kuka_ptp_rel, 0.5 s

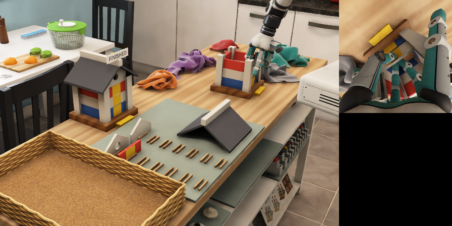R joints 27 47 93 25 43 -66, 605 -199 103, 13 26 -96, 93 31 21, 7, tips 0 -11 147, 100 -33 140, 7 10 146, -7 9 147, -100 -32 140. Torso joints 807. Base. Camera -343 1144 696, 66 -60 -45, -67 -74 1

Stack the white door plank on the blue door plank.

GRIP(15.7)
SET_thumb({thumb_x 0.0, thumb_y -6.8, thumb_z -0.1})
SET_index({index_x 2.1, index_y -0.6, index_z -1.7})
SET_middle({middle_x 3.7, middle_y 5.3, middle_z 0.0})
SET_ring({ring_x -4.2, ring_y 5.6, ring_z 0.0})
SET_little({little_x -1.3, little_y -0.3, little_z -1.1})
